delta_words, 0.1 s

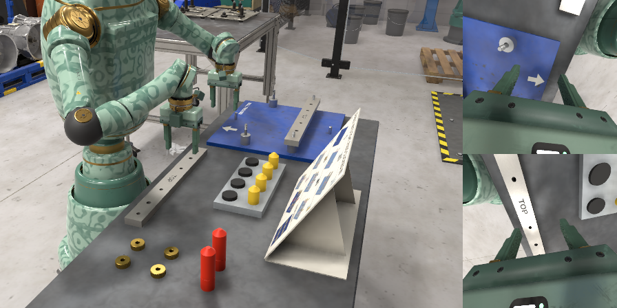R -124 571 1201, 0 100 -1, 95 0 -32, 72. L -7 570 1551, 0 100 0, -95 0 32, 72. Base. Camera 713, 1 44 90, 100 -3 0

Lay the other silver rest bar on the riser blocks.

R away 1 L right 0 B488454500
